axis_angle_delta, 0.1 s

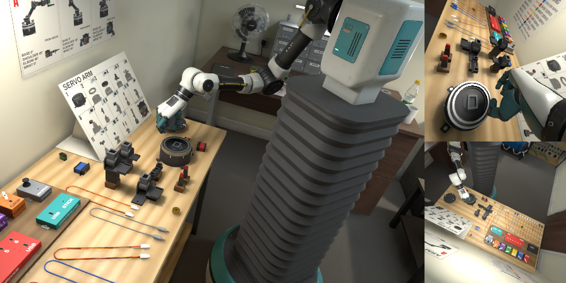R 453 -323 109, 3 1 -100, 96 26 3, 14, tips 17 27 107, 18 67 108, 6 44 74, -10 40 66, -22 39 59. Base. Camera 897 582 758, -49 -68 -55, -86 48 17

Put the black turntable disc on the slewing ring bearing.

position: -2.5 -4.6 1.0; rotation: 0.01 -1.00 -0.07 0.4; gripper: 1.3; thumb: 0.0 0.0 0.0; index: 0.0 0.0 0.0; middle: 0.0 0.0 0.0; ring: 0.0 0.0 0.0; little: 0.0 0.0 0.0
base: 0.0 0.0 0.0
